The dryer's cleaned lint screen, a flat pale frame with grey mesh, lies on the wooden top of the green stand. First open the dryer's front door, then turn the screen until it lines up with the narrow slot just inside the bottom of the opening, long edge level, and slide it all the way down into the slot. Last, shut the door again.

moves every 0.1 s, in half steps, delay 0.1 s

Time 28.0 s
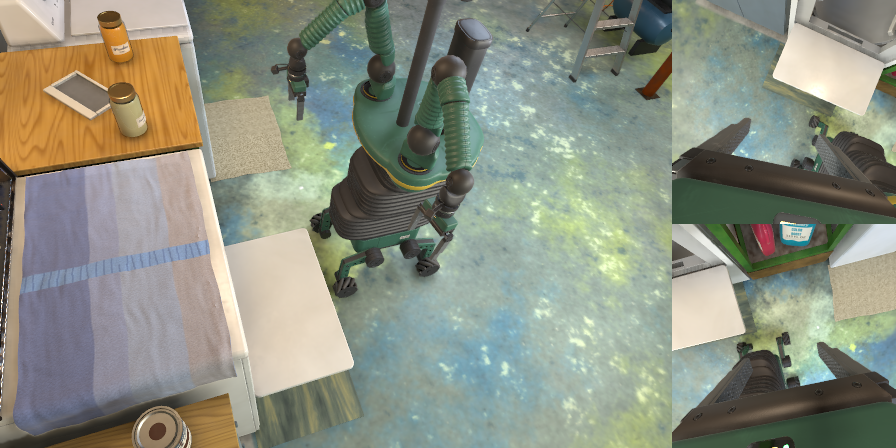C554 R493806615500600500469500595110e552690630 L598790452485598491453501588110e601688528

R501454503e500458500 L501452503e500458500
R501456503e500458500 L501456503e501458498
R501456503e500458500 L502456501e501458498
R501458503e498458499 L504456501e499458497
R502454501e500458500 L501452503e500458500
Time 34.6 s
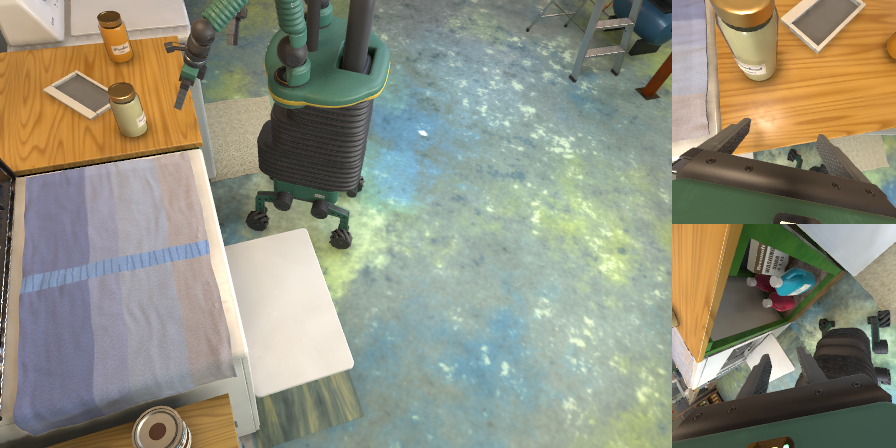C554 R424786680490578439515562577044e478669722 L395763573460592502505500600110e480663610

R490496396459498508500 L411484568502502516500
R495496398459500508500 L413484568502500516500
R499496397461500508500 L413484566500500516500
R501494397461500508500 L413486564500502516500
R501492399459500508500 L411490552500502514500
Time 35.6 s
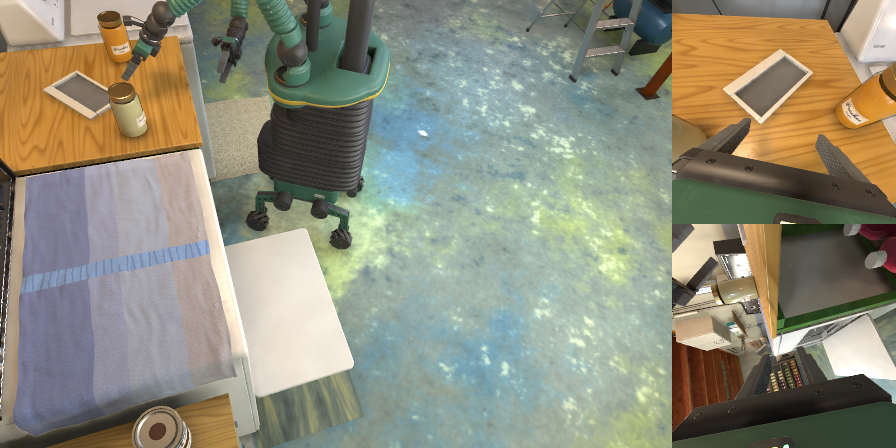C554 R420785628485521403504598521044e441705730 L349760600441581504507500600110e455670613

R500496447478500503500 L396516469500500514500
R501496467486500502500 L398516469500502514500
R502496486 L402518468500502514500
L409520471500500512500
R504498501498500500500 L428524477500500510500
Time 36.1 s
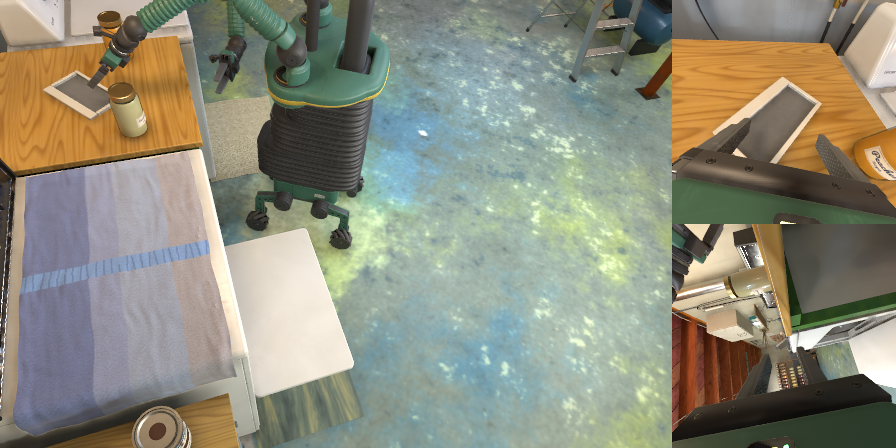C554 R419784613485501401500600501044e434719725 L319766593432574506508500600110e435684607

L447530482499500508500
L470532486499500506500
R502496502 L489530494
L499522496
L502512498
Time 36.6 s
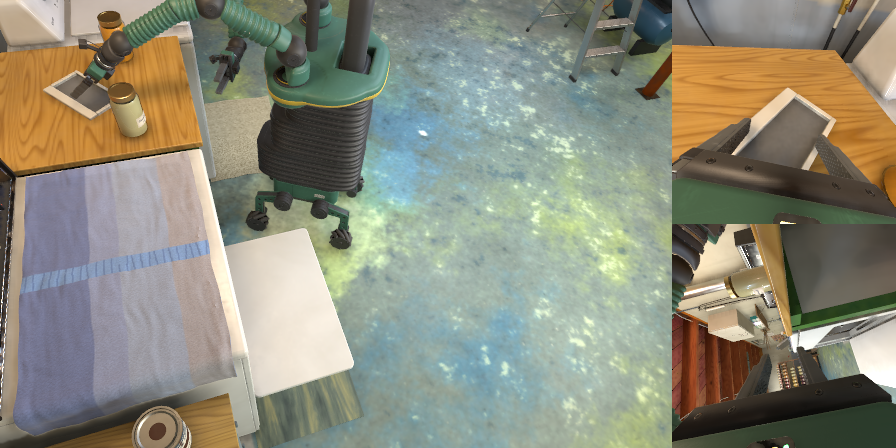C554 R419784613485500401500600500044e434720725 L306775589429570506508500600110e425696603

L502506500
hold
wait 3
R502496502
R505494503 L504494501
hold
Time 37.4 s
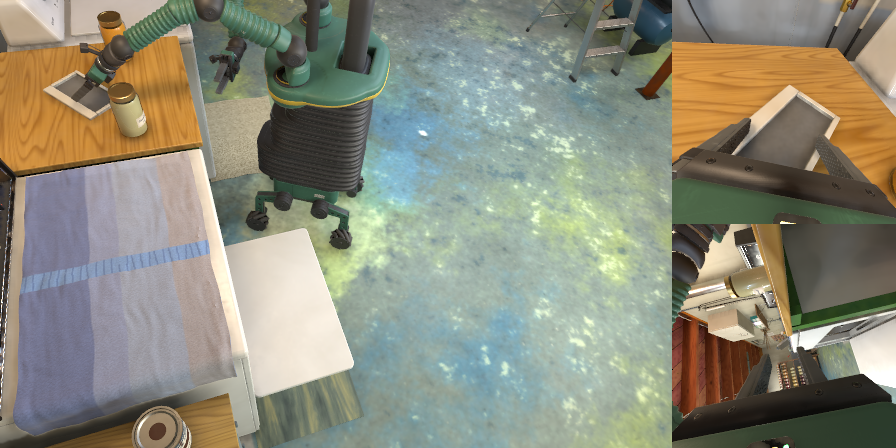C554 R419784613485500401500600500044e434720725 L306777589429570506508500600110e425697602

R504494501 L504496501
hold
hold
hold
L505498503
L505502503500500502500
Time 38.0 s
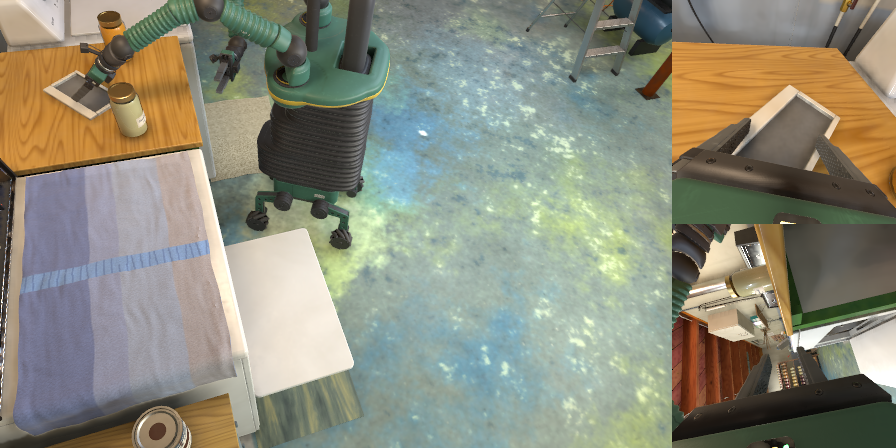C554 R419784613485500401500600500044e434719725 L306777589429570506508500600110e425697602

L505504503
L507506503
L505506505
L505506505
L505506503
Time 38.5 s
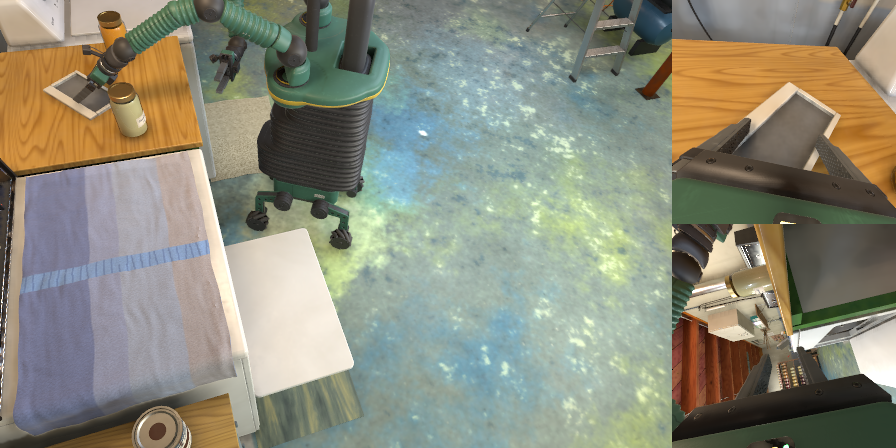C554 R419784613485500401500600500044e434719725 L306779589428569506508500600110e425697601

L504506501
L504506501
L502508502e494510503
L502496502e496504503
hold
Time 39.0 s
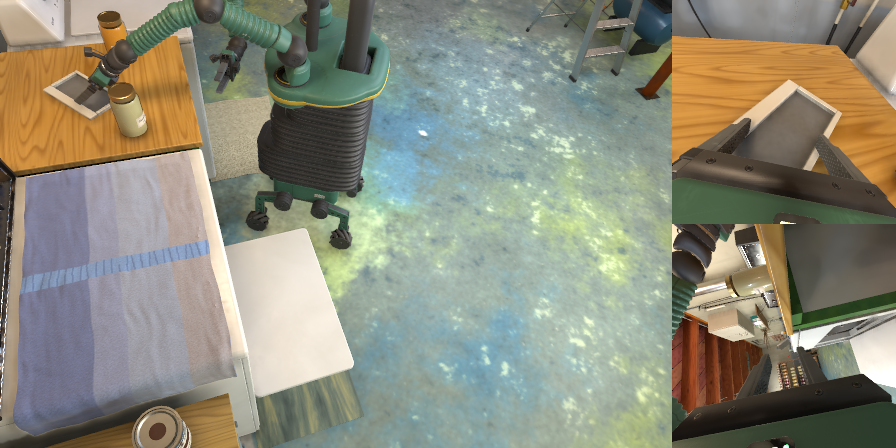C554 R420784613485500401500600500044e434720725 L307781590428569506508500600110e425698600

hold
hold
hold
hold
hold
Le500504486
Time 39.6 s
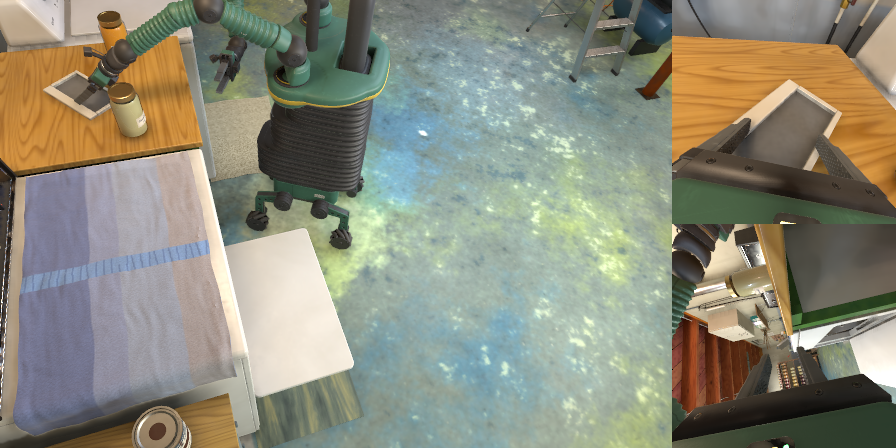C554 R420784613485500401500600500044e434720725 L307781590428569506508500600110e425698600

Le504506475
Le504508473
Le502508475
hold
Le503508477
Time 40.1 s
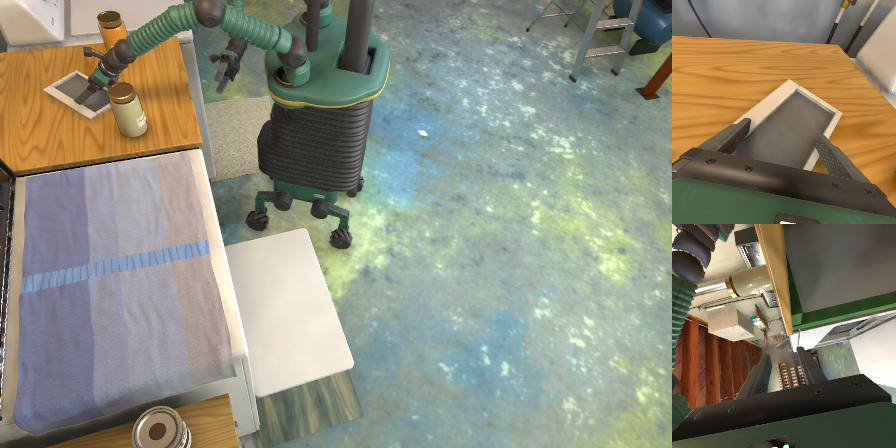C554 R419784613485500401500600500044e434719725 L307781590428569506508500600110e426698595

hold
Le503510477
L502498502
L504502501
L507506503500498498500
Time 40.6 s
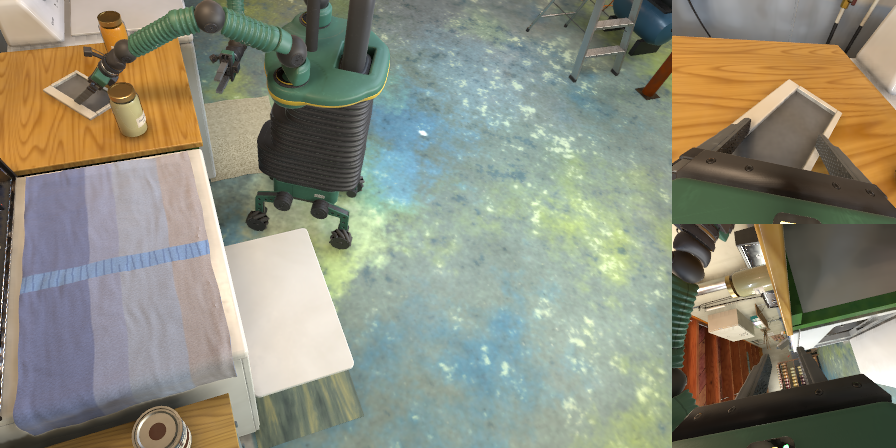C554 R420784613485500401500600500044e434720725 L307781589428569506508500600110e427699590

L509510505499494496500
L515514508501488492500
L522518509500482488500
L530520512502474484500
L537520515501468482500
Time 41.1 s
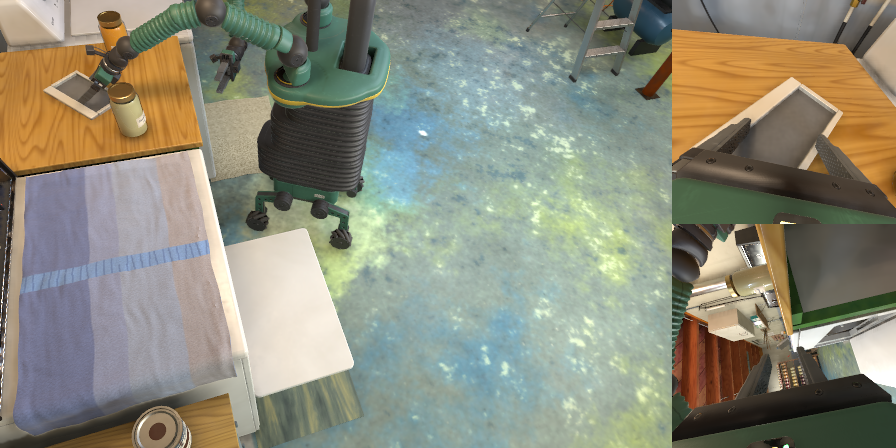C554 R420783613485500401500600500044e434720725 L309781590430571500500500600110e426697596

L541520514503464479500
L543520514505462479500
L540518512505462479500
L540518512507462481500
L540518512509462480500
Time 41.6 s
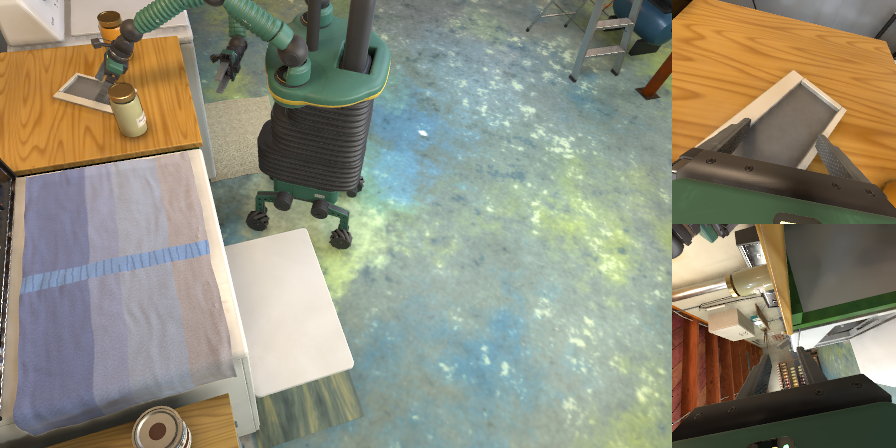C554 R420783613485500401500600500044e434720725 L317781593441579484474500596110e427693617

L543518514509462480500
L543518514511462482500
L543518514511462482500
L541518514514462484500
L541518514514462486500
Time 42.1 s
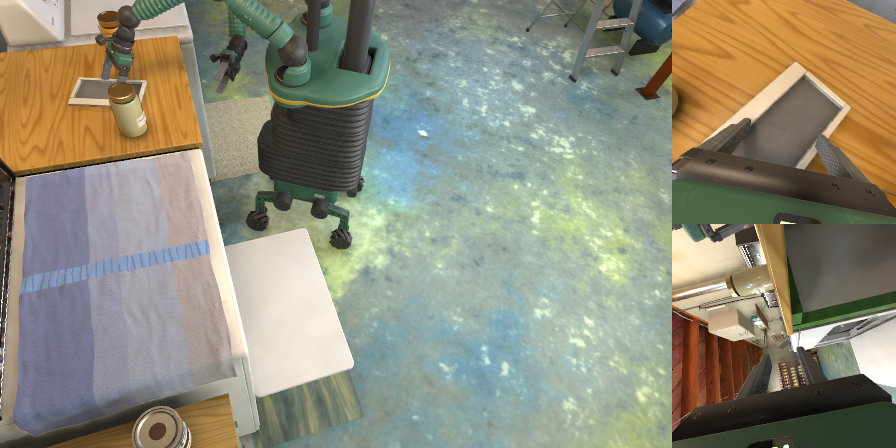C554 R420783613485500401500600500044e434720725 L327782596460588473444500583110e426695627

L541518514514462486500
L541518514516462485500
L541518514516464487500
L539518514517464489500
L539518514517464491500
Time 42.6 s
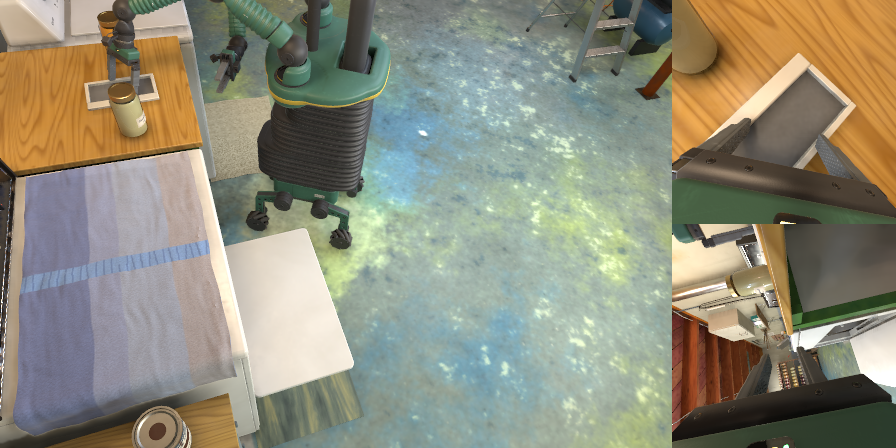C554 R420783613485500401500600500044e434720725 L338782600481595474419500558110e425697629

L539518514519464491500
L537518515519464493500
L537516517519464495500
L539516516518462495500
L539516516518462497500
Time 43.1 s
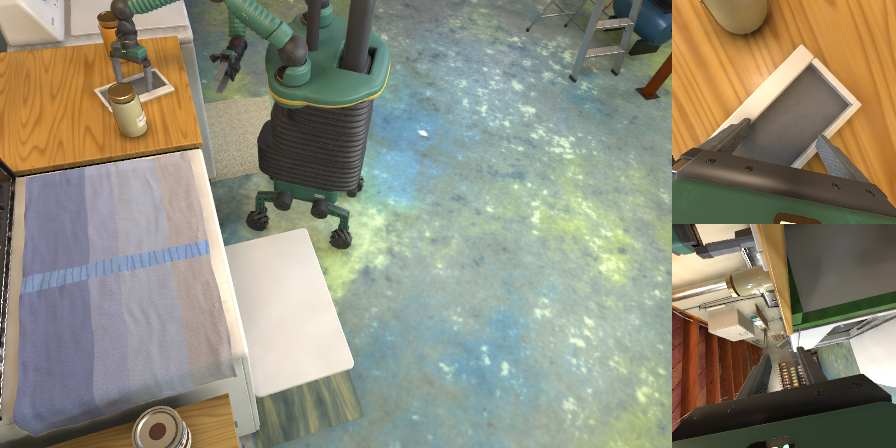C554 R420783613485500401500600500044e434720725 L346782603494598482406500533110e425696627

L539516516518462497500
L539516516518462499500
L539514516514462500500
L539514516510462500500
L541512518506460501500
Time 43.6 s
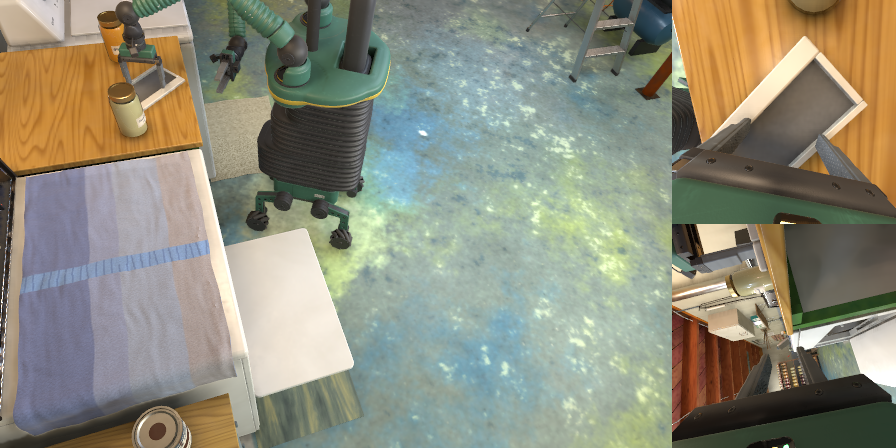C554 R420783613485500401500600500044e434720725 L357783606500600497400500498110e429691626

L541512518504460501500
L541512516500460500500
L541510516500460500500
L541510516500460500500
L541510516500462500500
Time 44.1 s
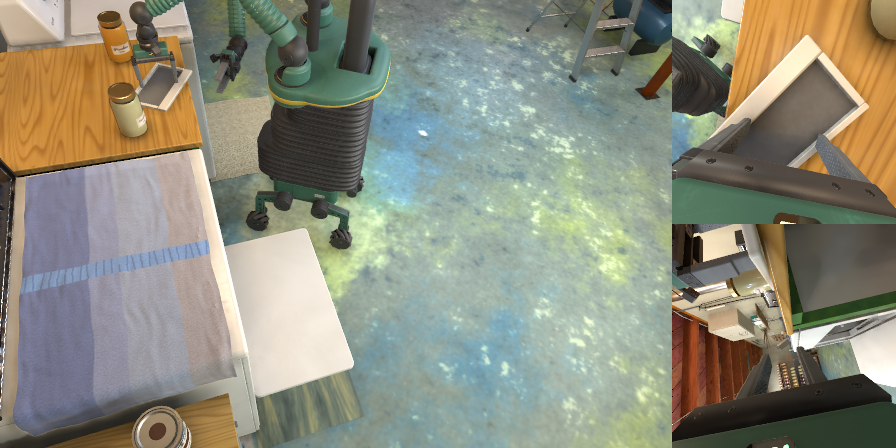C554 R420783613485500401500600500044e434720725 L368783610500600500407500463110e437684630

L543508514500462500500
L543508514500460500500
L543508514500460500500
L541508516500462500500
L537506515500466500500
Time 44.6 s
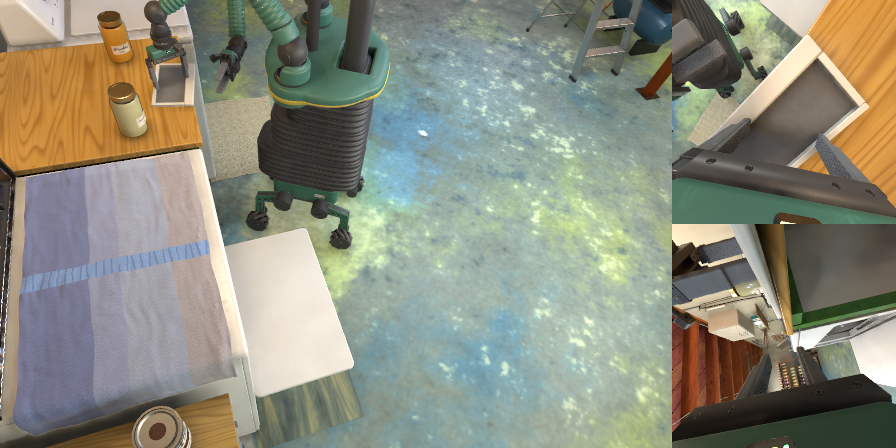C554 R420783613485500401500600500044e434720725 L378783614500600500426500433110e445679634

L530506512500472500500
L522506509500480500500
L513506506500488500500
hold
hold
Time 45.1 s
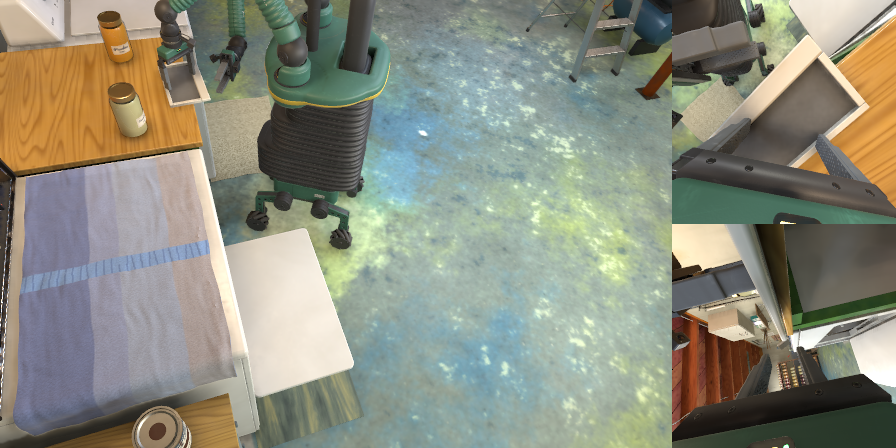C554 R420783613485500401500600500044e434720725 L385783616500600500443500418110e450676635

R493500497
R487500492500502500500
R476500485 L502506502
R467502483500502500500
R465500481
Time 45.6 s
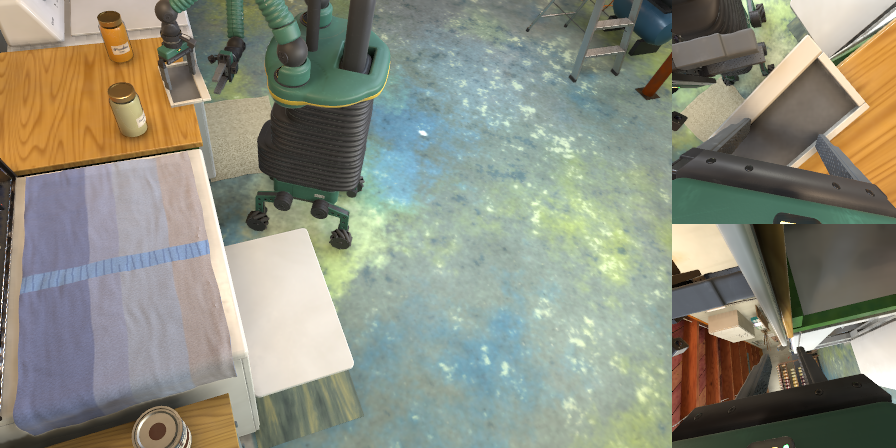C554 R417784612484500401500600500044e434720724 L385783616500600500443500418110e450676635

R467498483
R470498486
R474498490500502500460
R483498494500502500460
R491498497500500500462
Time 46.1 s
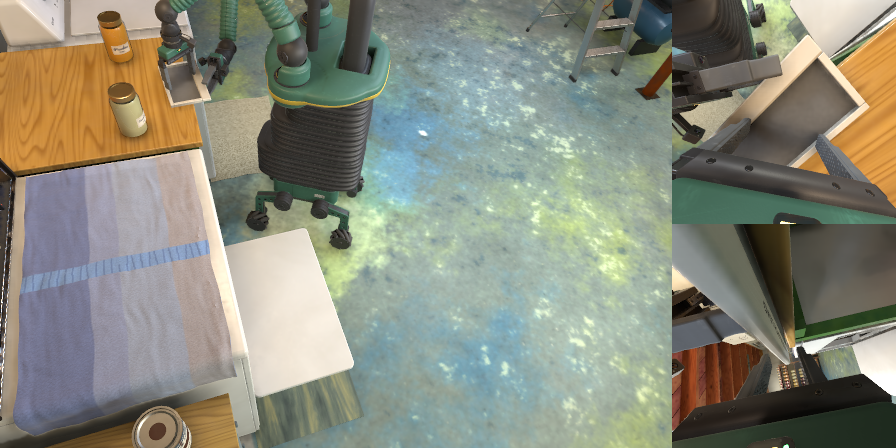C554 R409784608484500401500600500044e433722720 L385783616500600500443500418110e450676635

hold
hold
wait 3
L502492502
L502474502
L502444500
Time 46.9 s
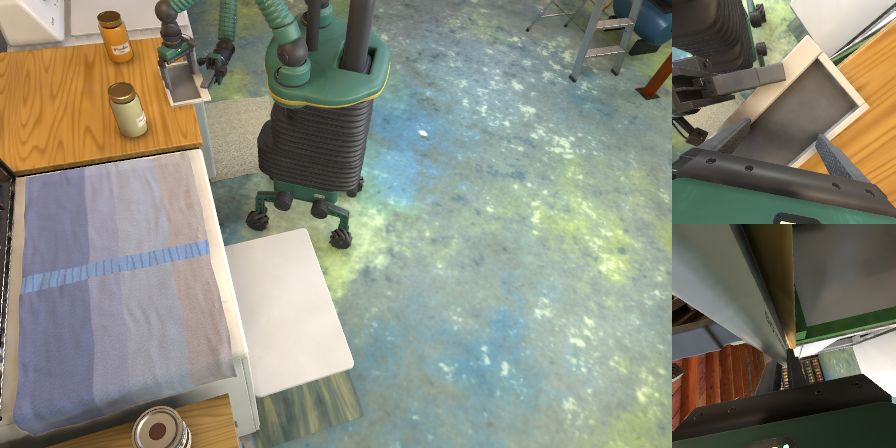C554 R407784607484500401500600500011e433723720 L385783616500600500443500418110e451675635

L509426495500504500500
R504496499 L524430482500510500500
R506492501 L539446466500518500500
R510484502 L559470447500526500500
R517476506 L573488434500534500500
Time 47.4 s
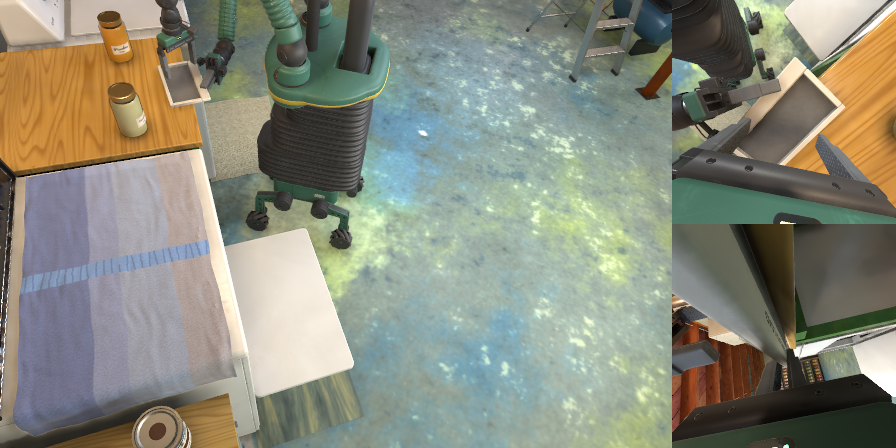C554 R407784607484500401501600500011e433722720 L389768612500600500437500422110e460669630

R532472509500500502500 L578496430500536500500
R543472514 L578496430500536498500
R549474517 L578498428498536498500
R551476517 L580498429498536498500
R540480512 L580498429500536500500
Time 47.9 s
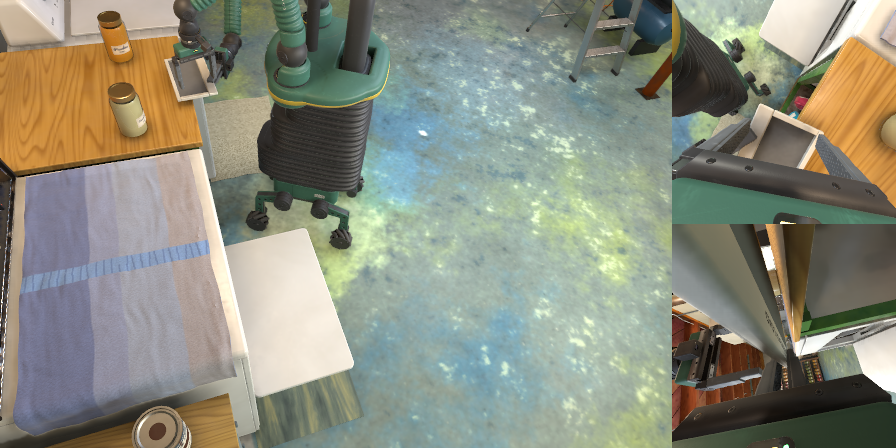C554 R414779609483500401500600500011e435716724 L407767595500600500418500443110e476663615

R527488508 L578496428500536500500
R513494504 L575498432498534498500
R505496503 L568498439498532498500
L552498454498524498500
L534496471498514498500e512500500
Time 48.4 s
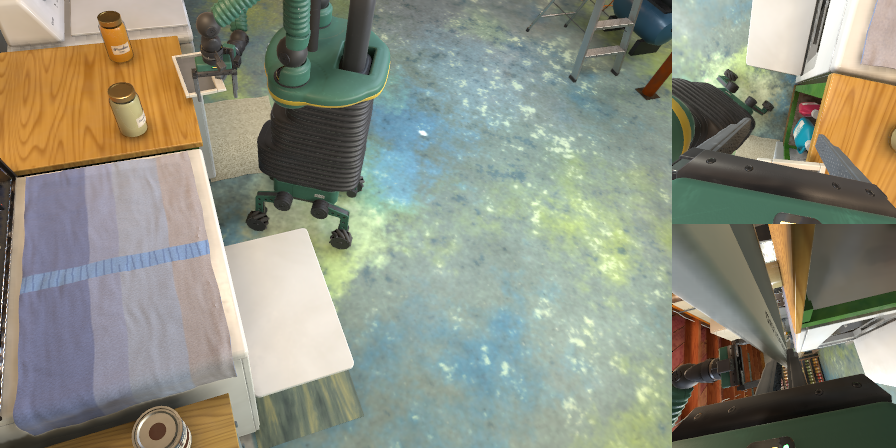C554 R421776611483500401500600500011e437713726 L428767575499600501403499475110e493663603

L518496487500506498500
hold
hold
hold
hold
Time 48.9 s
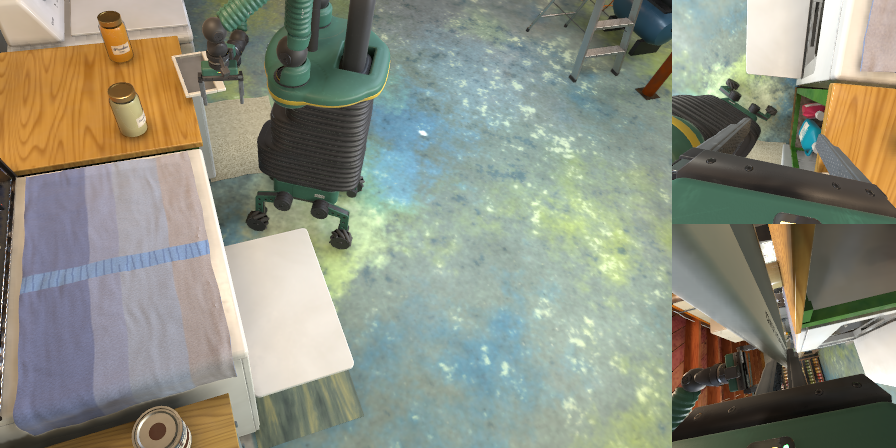C554 R421776612483500401500600500011e437713726 L432767571500600501402500482110e495663603

B496503505
B489509513
B482516523
B475522532
B467528540
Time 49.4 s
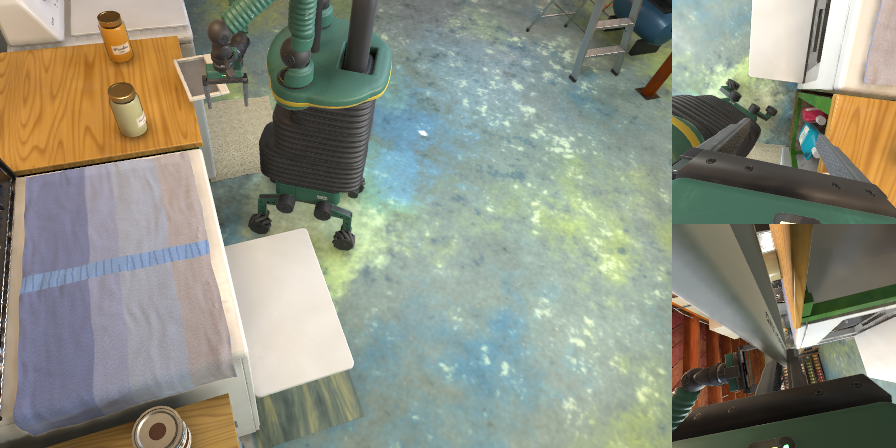C554 R426775605487499401500600499011e438713718 L439766565500600500402500478110e500663598

L503500490 B461532547
B456535553
B452538558
B449540562
B447541564
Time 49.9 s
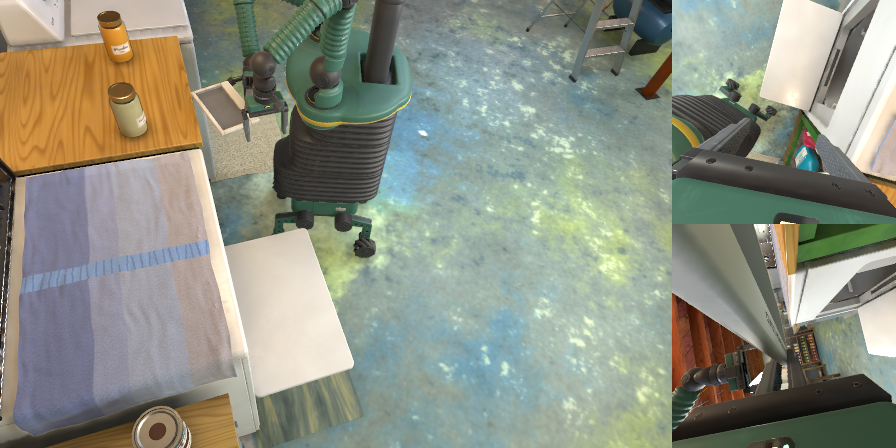C554 R452776572503500400500600500011e447713682 L472767535500600500407500463110e531663576

B447542564
B448542564
B449540562
R500496506 L500496506498500499500 B452537558
B457535552
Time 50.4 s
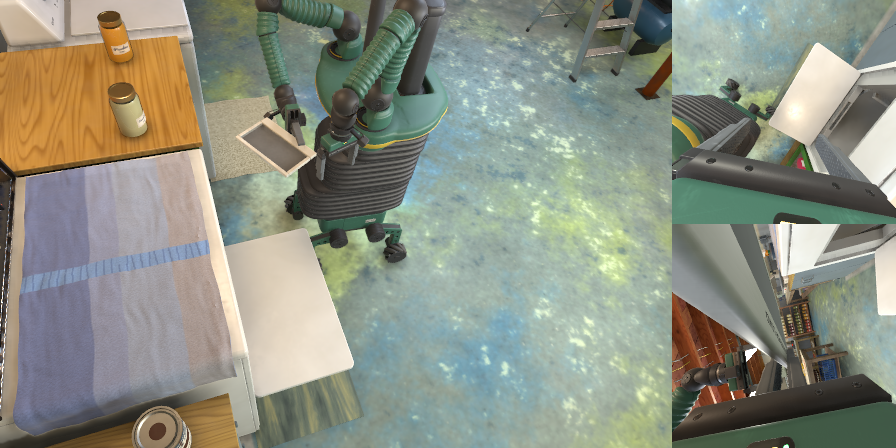C554 R501776533527500404500600500011e469713639 L529767501500600501419500441110e575663556

B463531546
B469526538
B476520530
B483514521
B491507512
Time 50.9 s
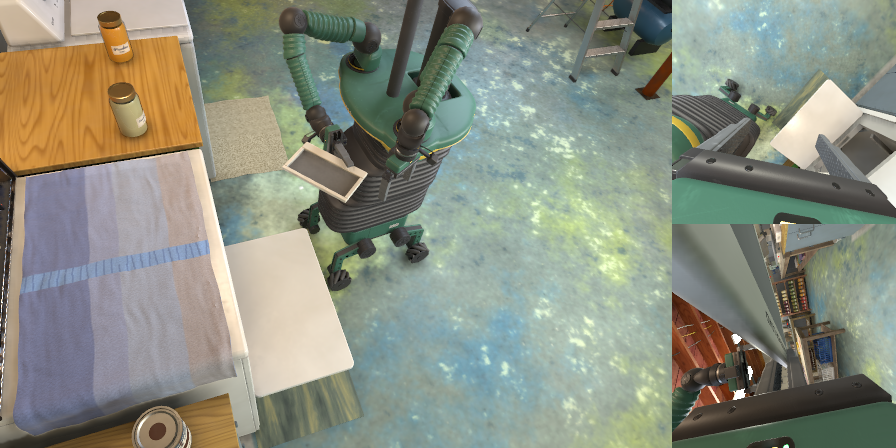C554 R544776512545500411500600500011e489713614 L577767486500600500431500427110e609663549

B498503506
B506507511
B513516522
B519525535
B524533547
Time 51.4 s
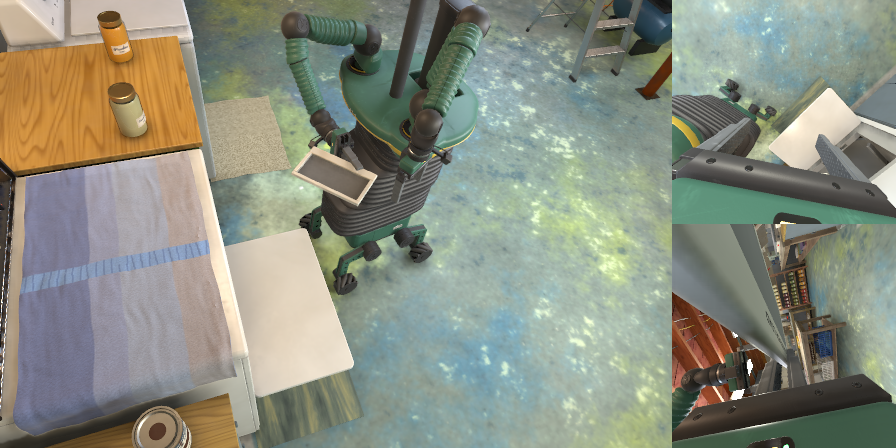C554 R549775509548499413500600499011e491713604 L584766485500600499434500425110e613663546

B529540557
B533545565
B535549570
B537551574
B537552576
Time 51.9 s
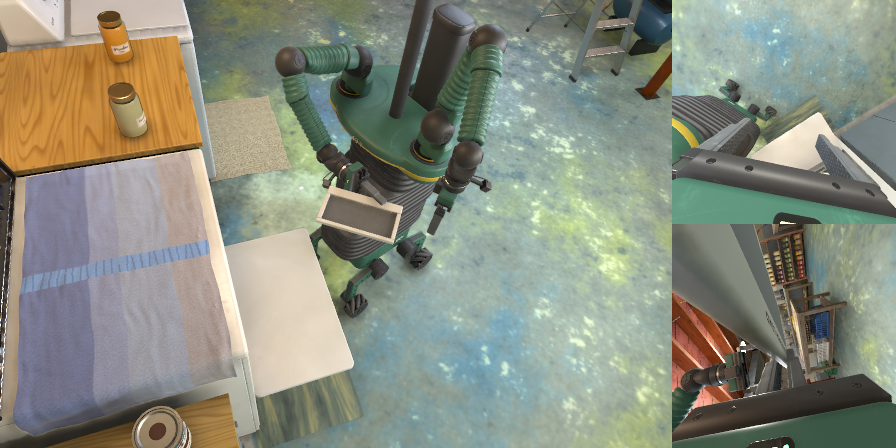C554 R570776472568500426500600500011e491713554 L609767456500600500454500411110e622663524

B536551574
B534549571
B533545566
B529539558
B524532547
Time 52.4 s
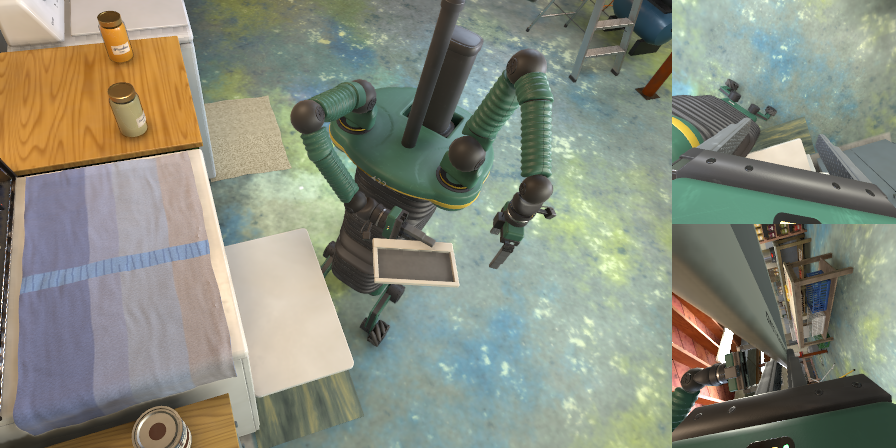C554 R605776437585500447500600500011e504713495 L647767432500600500480500402110e640663503

B518524536
B512516524
B506507511
hold
hold
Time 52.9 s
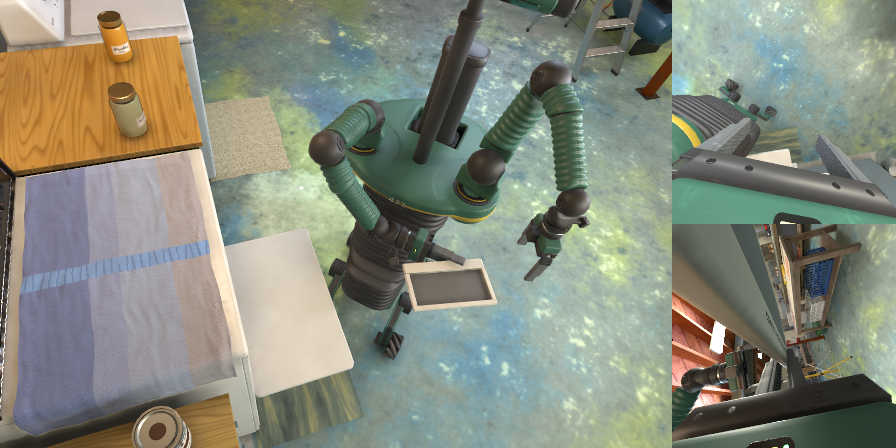C554 R623776425591500458500600500011e515713471 L665767425500600500491500400110e650663496

hold
hold
hold
hold
hold
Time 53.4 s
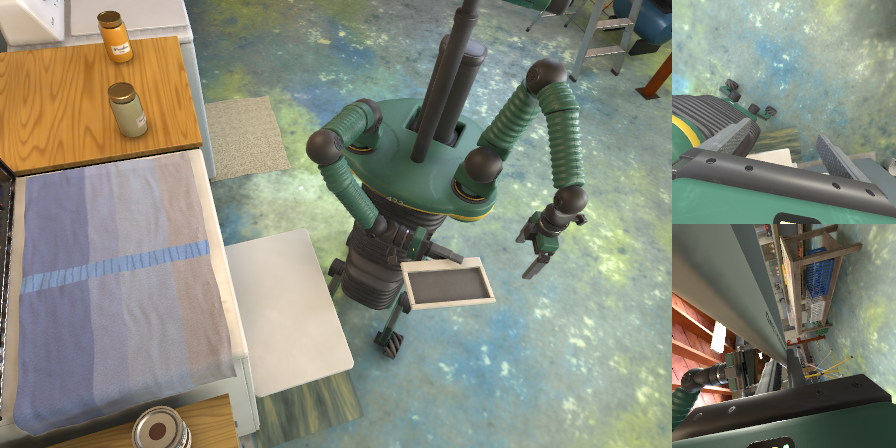C554 R621775426591500458500600500011e515713471 L663767426500600500491500400110e649663495

hold
hold
hold
R497504499 L496504500
R497510499e504512498 L498510501e495512494
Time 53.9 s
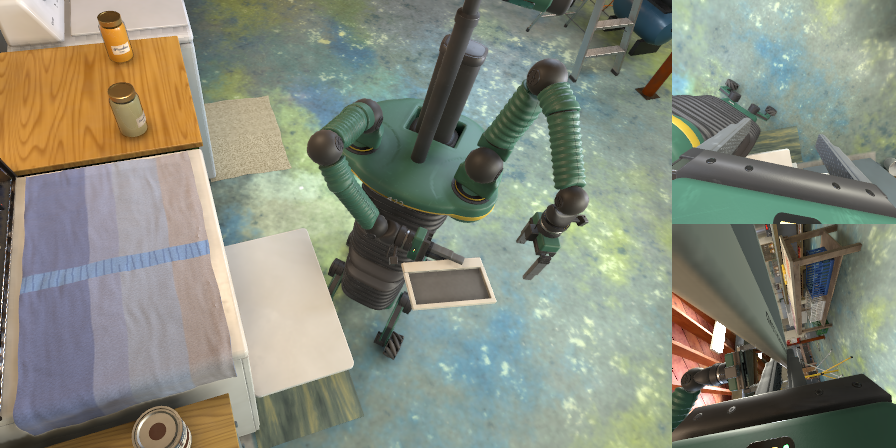C554 R622775426591500458500600500011e515713471 L664767426500600500491500400110e649663495

R497518499e504520498 L498516501e498522496
R497524499e504526498 L496522500e499528498
R497530499e504532498 L496530500e498530495
R497538499e504538498 L496536502e495538494
R497542499e504544498 L498542501e495542494
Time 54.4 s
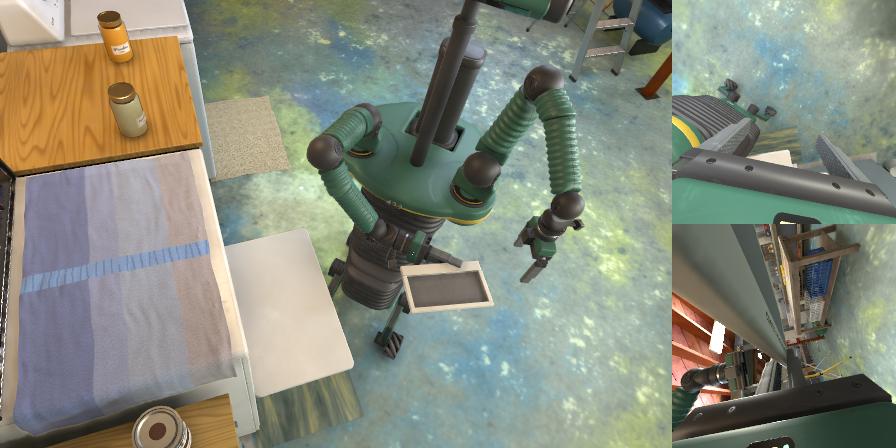C554 R622781426591500458500600500011e515719471 L664772426500600500491500400110e649669495

R497548499e505548496 L497548499e493542490
R497550499e504552494 L496550500e492542488
R498548501e503548497 L496546500e494542492
R498544501e503546497 L496544502e495542494
R498542501e504542498 L496540502e496542495
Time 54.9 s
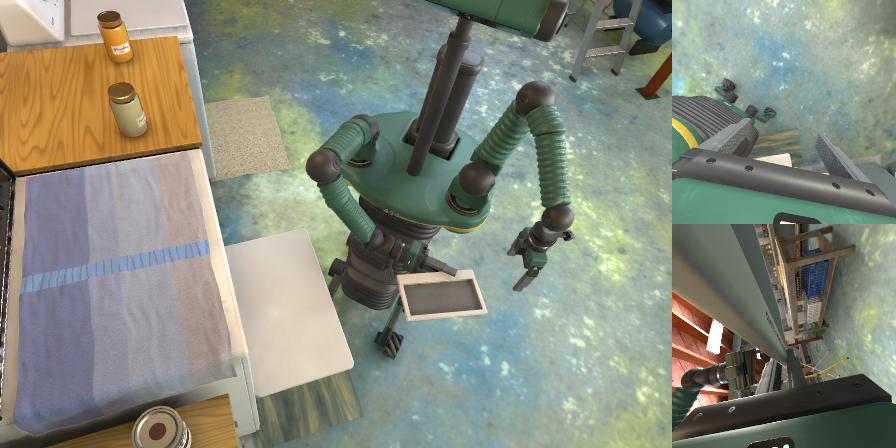C554 R622793426591500458500600500011e515731471 L664784426500600500491500400110e649680494

R497540499e504542498 L496540502e496542495
R497540499e504542498 L497540499e498542495
R497542499e504544498 L497542499e497542493
R497544499e504544498 L496542502e495542494
R497542499e504542498 L496540502e497542497
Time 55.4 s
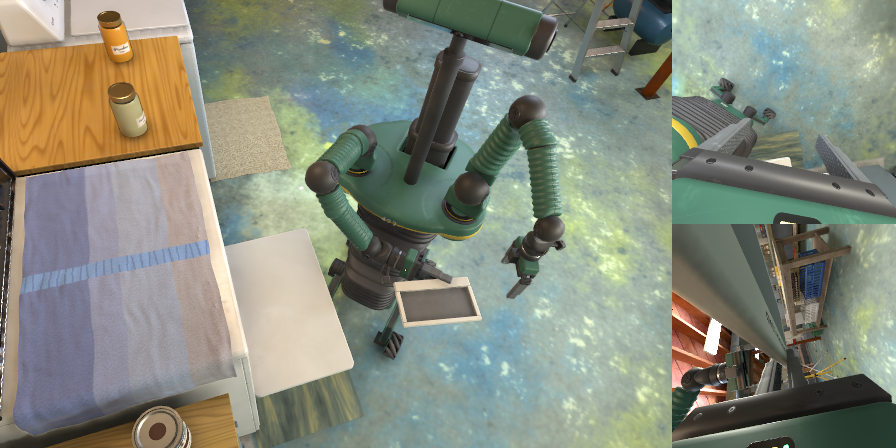C554 R622805426591500458500600500011e515743471 L664797426500600500491500400110e648691494

R498542501e504544498 L496540502e498542495
R498540501e504542498 L497540499e498542495
R497538499e502540499 L497538499e498542495
R497542499e504542498 L498540501e495542494
R498542501e504544498 L496542502e496542495
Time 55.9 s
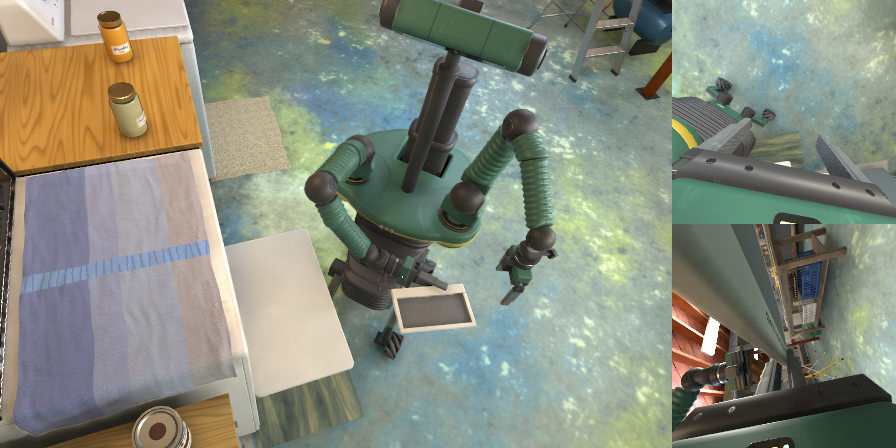C554 R622817426591500458500600500011e515754471 L664808426500600500491500400110e648703494

R498540501e504544498 L496540502e498542496
R497538499e502540499 L496538500e498542496
R497542499e504544498 L498542501e495542494
R497544499e504544498 L498542501e496542495
R497542499e504542498 L496540502e498542496
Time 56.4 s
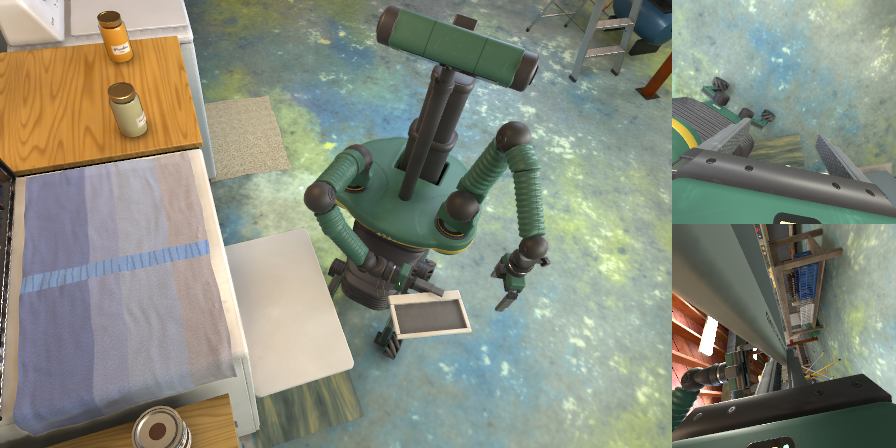C554 R622828426591500458500600500011e515765471 L664819426500600500491500400110e648714494

R497542499e504542498 L496540500e496540495
R498540501e502542499 L498540501e495540494
R498538501e502542499 L498538501e496542495
R497540499e504542498 L498540501e498542496
R497542499e504544498 L496542502e498542495
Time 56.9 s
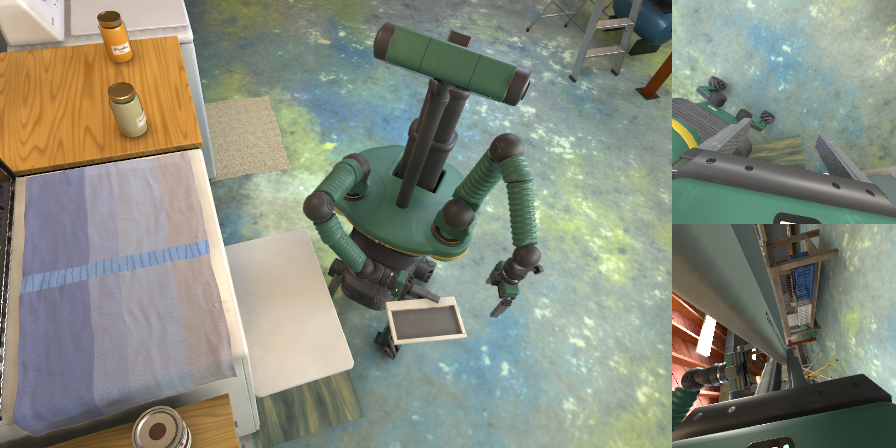C554 R622839426591500458500600500011e515777471 L664831426500600500491500400110e648725494

R497540499e504542498 L496538500e498542496
R498540501e504542498 L497538499e497542497
R498542501e504544498 L498542501e495542494
R500542500e504544498 L498542501e496542495
R499542498e502544499 L496540502e498542496
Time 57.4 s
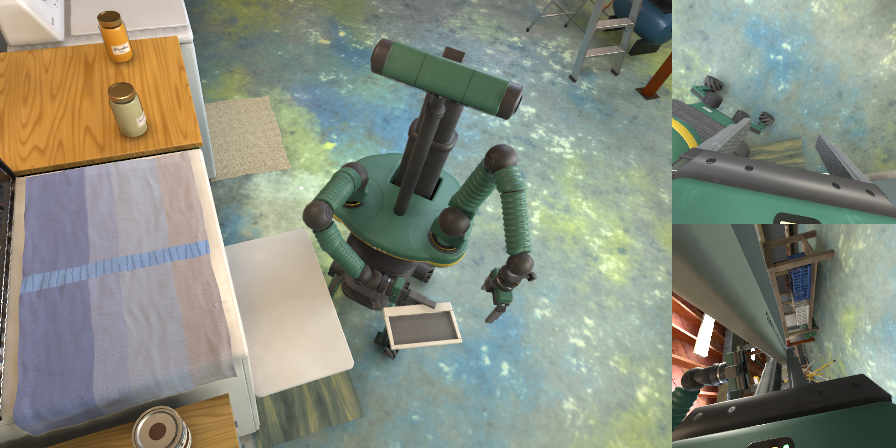C554 R622851426591500458500600500011e515788471 L664842426500600500491500400110e648737494

R497540499e502542499 L496540502e498542496
R497542499e504542498 L498542501e495542494
R497542499e504542498 L497540499e496542495
R498542501e502544499 L497540499e498542496
R498540501e502542499 L498540501e498542496
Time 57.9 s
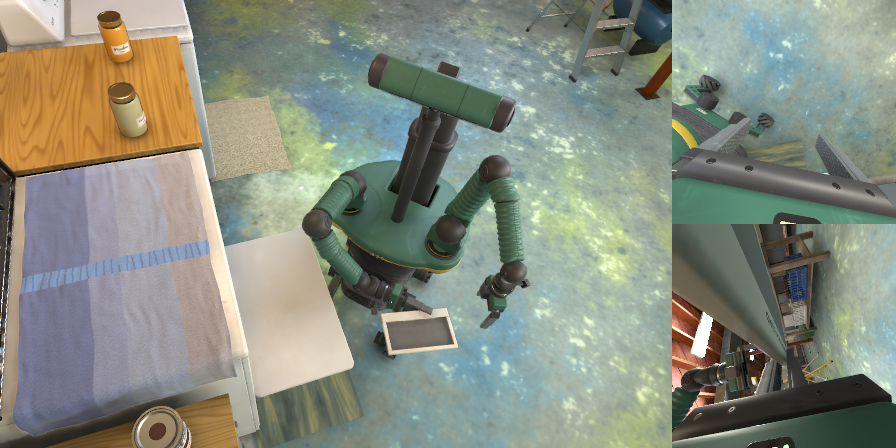C554 R622862426591500458500600500011e516799471 L664853426500600500491500400110e648748494

R498538501e503538501 L498536501e499542498
R497532499e503534503 L498530501e502542504
R497524499e502528504 L496524502e502536504
R499516498e503520501 L498518501e499524498
R499510498 L498510501e498512495
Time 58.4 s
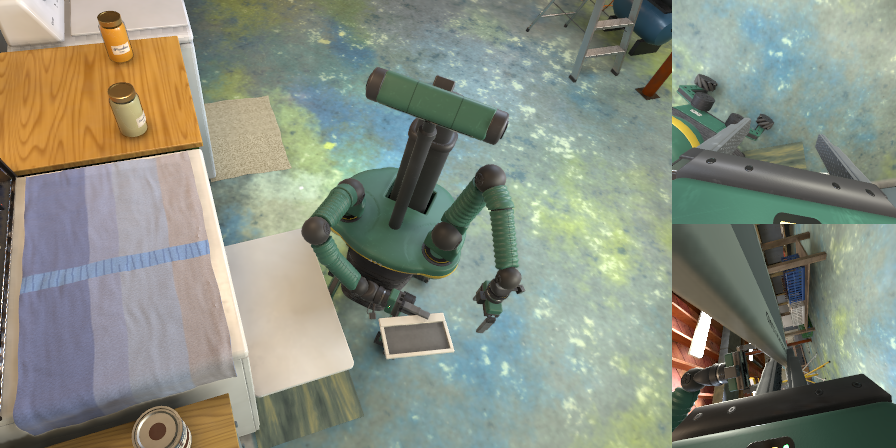C554 R621871426591500458500600500011e515809471 L664863426500600500491500400110e649759495

L498504501
hold
hold
R486502502502502499500 L487504495502500504500
R471502504506506495500 L474508485501500508460
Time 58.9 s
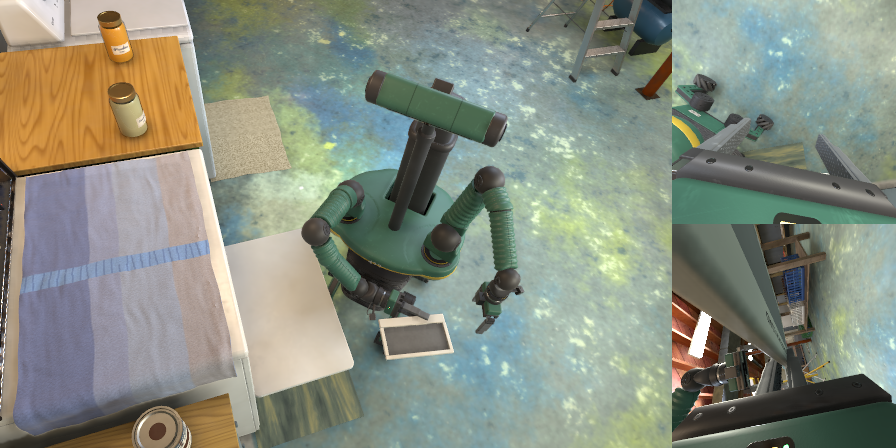C554 R622872426591500458500600500011e516810471 L664864426500600500491500400110e649761495

R449504503512512492500 L454514475499498513460
R428506506517516488500 L435522468500498520460
R408510504520518487500 L418532462501498526460
R395514501523520483500 L406542456500498529460
R387518498525522482500 L403548458500498529460
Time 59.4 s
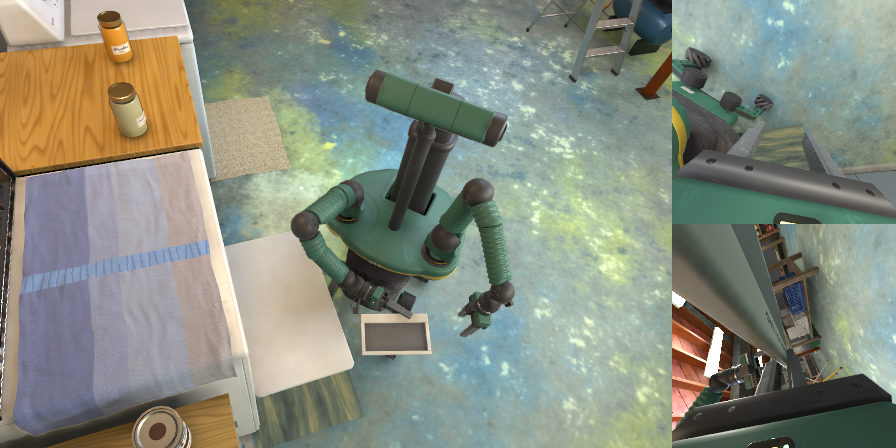C554 R604874427584499446510599514011e506810477 L648870418483599501493500400057e637760481

R386520494526524484500 L401554465500498529460
R385520492524524485500 L402558471500498529465
R386522494524522485500 L405560472500498529500
R385522497524522485500 L404562477501498526500
R384518501524522485500 L405564483500496524500
